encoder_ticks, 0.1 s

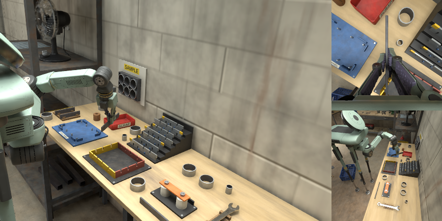R joints -73 108 62 122 80 102 -86, 638 84 130, 29 18 -94, 54 -84 0, 6. Torso joints 574. Camera -44 -997 697, 65 67 -37, 74 -67 7
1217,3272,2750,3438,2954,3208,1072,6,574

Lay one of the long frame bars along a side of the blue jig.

1180,3273,2761,3420,2966,3228,1026,0,574
